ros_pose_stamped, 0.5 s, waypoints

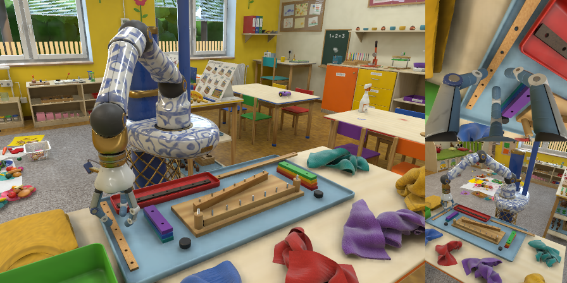R 431 -424 40, -1 0 -100, 20 98 0, 36, tips 0 -26 146, 23 13 146, -22 13 146. Base. Camera 1041 -669 466, -70 63 -34, 67 74 1
pose: {position: {x: 0.4314, y: -0.4236, z: 0.0404}, orientation: {x: -0.100, y: -0.995, z: -0.001, w: 0.004}}
gripper: {position: 0.0359}
thumb: {thumb_x: 0.0000, thumb_y: -0.0258, thumb_z: 0.1463}
index: {index_x: 0.0228, index_y: 0.0129, index_z: 0.1462}
middle: {middle_x: -0.0222, middle_y: 0.0133, middle_z: 0.1462}
base: {forward: 0.0000, left: 0.0000, turn_left: 0.000}

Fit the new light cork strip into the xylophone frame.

pose: {position: {x: 0.4316, y: -0.4203, z: 0.0224}, orientation: {x: -0.093, y: -0.996, z: 0.001, w: 0.001}}
gripper: {position: 0.0360}
index: {index_x: 0.0225, index_y: 0.0124, index_z: 0.1464}
middle: {middle_x: -0.0222, middle_y: 0.0134, middle_z: 0.1461}
base: {forward: -0.0001, left: -0.0001, turn_left: 0.000}
